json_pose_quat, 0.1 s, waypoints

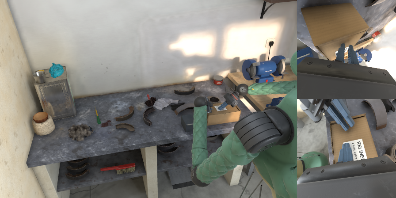R 754 -146 114, 16 70 -70, 98 -19 4, 0. L 784 -78 118, 34 -68 -65, 79 -16 59, 12. Base. Camera -413 845 1209, 78 -28 -57, -36 -93 -4
{"right": {"position": [0.754, -0.146, 0.114], "rotation": [0.234, -0.706, -0.592, -0.309], "gripper": 0.000}, "left": {"position": [0.784, -0.078, 0.118], "rotation": [0.417, 0.759, 0.497, -0.047], "gripper": 0.012}, "base": [0.000, 0.000, 0.000]}

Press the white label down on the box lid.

{"right": {"position": [0.747, -0.184, 0.111], "rotation": [0.229, -0.713, -0.588, -0.306]}, "left": {"position": [0.785, -0.077, 0.113], "rotation": [0.413, 0.761, 0.498, -0.043], "gripper": 0.013}, "base": [0.000, 0.000, -0.001]}
